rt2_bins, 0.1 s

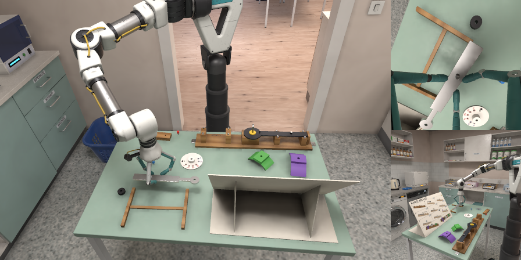R 456 -456 50, 2 0 -100, -91 42 -2, 34, tips 0 -26 167, 18 12 166, -18 12 167. Base. Camera 1170 -495 877, -74 22 -64, 34 94 -7

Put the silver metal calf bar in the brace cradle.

0 117 141 133 130 127 128 227 128 128 128 128 128 128 128 128 128 128 128 128
